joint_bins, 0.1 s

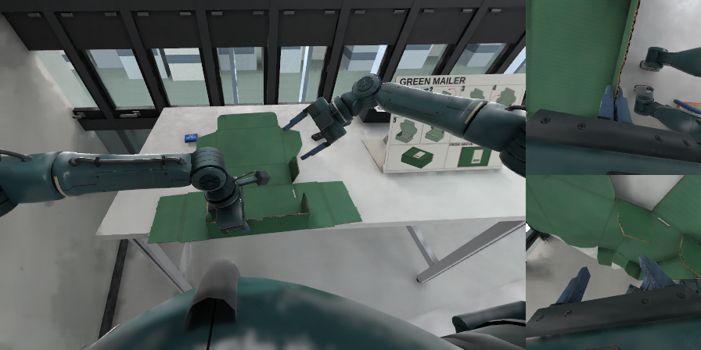R joints 82 49 -90 75 132 -61 62, 560 -187 154, 9 73 -67, -75 -39 -53, 85. L joints 81 22 -100 106 80 -65 -8, 382 -15 53, -1 -24 -97, -100 5 -1, 3. Torso joints 367. Base. Head -10 46. Camera 108 -14 516, 68 -12 -72, -17 -99 0

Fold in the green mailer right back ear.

120 126 132 122 144 125 141 221 128 128 128 128 128 128 128 0 128 128 128 128 128 128
